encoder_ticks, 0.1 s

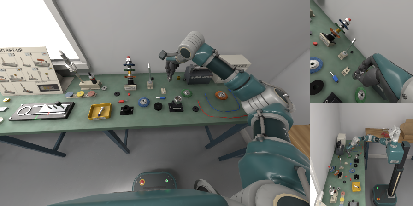R joints 73 43 -60 101 58 -81 36, 610 -116 190, 0 -1 -100, 97 26 0, 2, tips 15 38 123, 24 51 124, 5 60 126, -10 41 57, -21 41 52. Torso joints 695. Base. Camera 129 -6 558, 60 -3 -80, -5 -100 0
2883,2536,1363,3200,2708,1131,2460,2,15,38,123,24,51,124,5,60,126,-10,41,57,-21,41,52,695,0,0,2048

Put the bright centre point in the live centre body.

2848,2633,1397,3303,2777,1146,2408,0,17,54,117,22,46,122,5,48,120,-10,41,57,-21,42,51,695,0,0,2048
